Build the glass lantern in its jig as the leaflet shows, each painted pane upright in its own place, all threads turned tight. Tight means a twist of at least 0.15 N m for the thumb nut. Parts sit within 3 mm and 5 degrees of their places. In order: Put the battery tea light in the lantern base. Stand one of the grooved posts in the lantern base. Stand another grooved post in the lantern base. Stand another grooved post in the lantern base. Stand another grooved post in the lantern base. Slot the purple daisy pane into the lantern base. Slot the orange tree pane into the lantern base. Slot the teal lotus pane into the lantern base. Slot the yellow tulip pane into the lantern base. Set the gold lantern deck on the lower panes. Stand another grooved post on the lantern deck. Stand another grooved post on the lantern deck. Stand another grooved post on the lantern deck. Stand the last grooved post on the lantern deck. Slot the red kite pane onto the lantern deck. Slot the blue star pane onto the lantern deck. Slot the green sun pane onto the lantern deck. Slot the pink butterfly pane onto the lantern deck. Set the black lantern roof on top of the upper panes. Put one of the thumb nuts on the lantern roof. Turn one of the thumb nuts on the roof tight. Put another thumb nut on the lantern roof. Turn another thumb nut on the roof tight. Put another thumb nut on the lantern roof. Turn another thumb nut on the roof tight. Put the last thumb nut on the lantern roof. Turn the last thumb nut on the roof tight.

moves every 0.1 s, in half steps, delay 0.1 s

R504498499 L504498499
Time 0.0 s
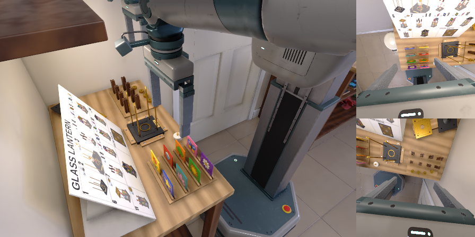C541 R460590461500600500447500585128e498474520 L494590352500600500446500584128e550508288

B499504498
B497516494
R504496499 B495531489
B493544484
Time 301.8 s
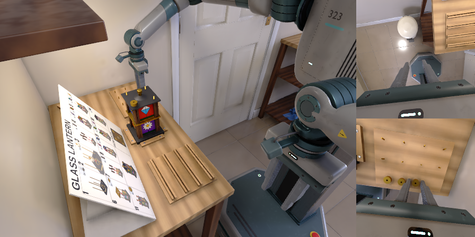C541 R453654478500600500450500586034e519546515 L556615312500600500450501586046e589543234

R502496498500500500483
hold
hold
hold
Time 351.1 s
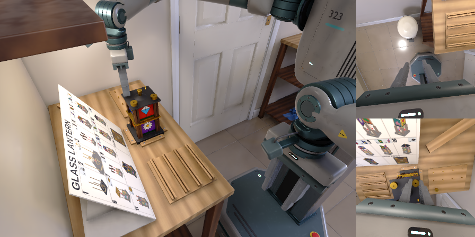C541 R452612414500600500493500600023e496534486 L556615312500600500450500586046e589543235

R502500500500632500500e498496496
R502500500500630500500
R502500500500630500500
R502500500500632500500
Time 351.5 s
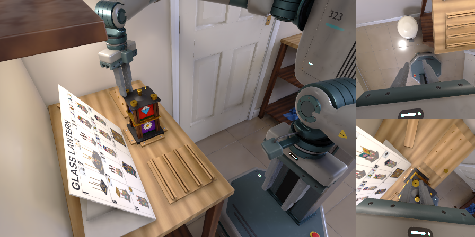C541 R452612414500600500564500577023e495534486 L556615312500600500450500586046e589543235

R502500500498632500500e497498494
R502500500500632500500
R502500500500624500500
R502500500500590500500
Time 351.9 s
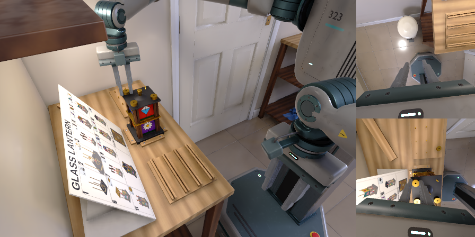C541 R452612413500600500599500512023e495534486 L556615312500600500450500586046e589543235

hold
hold
hold
hold
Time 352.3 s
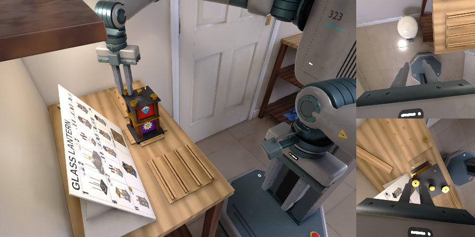C541 R452612413500600500598500482023e495534486 L556615312500600500450500586046e589543235

hold
R502498500500500500500
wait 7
R504498500500456500510
R504500500500412500509
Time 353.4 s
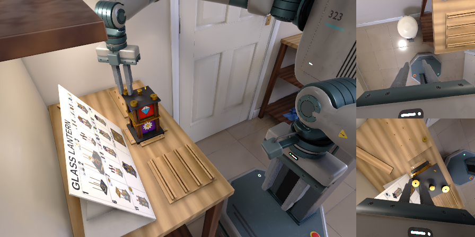C541 R452612413500600500598500483026e496534486 L556615312500600500450500586046e589543235

R504500500500378500500e497502494
R504498500500364500500
R502498498500360500500
R502496498500358502500
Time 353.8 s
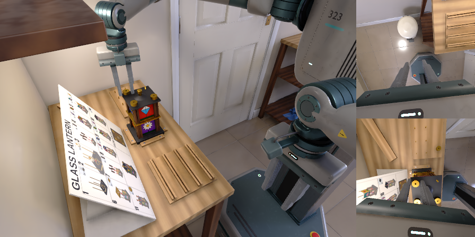C541 R452612414500600500588500548032e496535486 L556615312500600500450500586046e589543235

R502498500500358502500e497500494
R504498500500356500500
R504498500500356500500
R504498500500358500500
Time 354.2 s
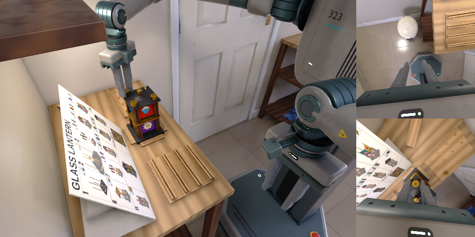C541 R452612414500600500523500597032e496535487 L556615312500600500450500586046e589543235

R502498500500358502500e497502494
R502496500500358502500
R502496500502358502500
R504496498502358502500e497500494
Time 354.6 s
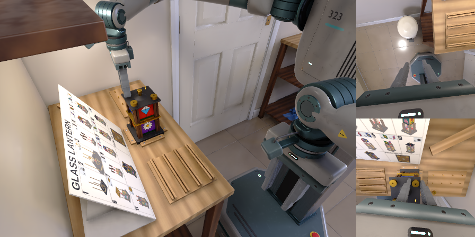C541 R452612414500600499444501583032e496535487 L556615312500600500450500586046e589543235

R504498498502358500500
R502498500500356500500
R502498500500356500500e497502494
R502496500500358500500
